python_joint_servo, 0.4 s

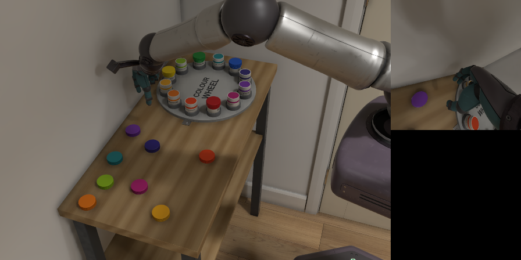R joints -30 65 -38 71 12 25 44, 725 41 89, 0 0 -100, 83 -56 0, 53, tips 15 13 124, 24 81 126, 6 81 126, -10 40 66, -22 39 60. Torso joints 703. Base. Camera 11 785 848, 44 -60 -66, -83 -56 -4
arm.servo_j([-0.527, 1.133, -0.663, 1.245, 0.210, 0.436, 0.764])
arm.gripper.move(0.053)
arm.move_thumb(0.015, 0.013, 0.124)
arm.move_index(0.024, 0.081, 0.126)
arm.move_middle(0.006, 0.081, 0.126)
arm.move_ring(-0.010, 0.040, 0.066)
arm.move_little(-0.022, 0.039, 0.060)
torso.move(0.703)
base.move(0.000, 0.000, 0.000)

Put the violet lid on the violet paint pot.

arm.servo_j([-0.678, 1.297, -0.768, 1.110, 0.241, 0.580, 1.038])
arm.move_middle(0.006, 0.080, 0.126)
arm.move_ring(-0.010, 0.040, 0.067)
arm.move_little(-0.021, 0.039, 0.059)
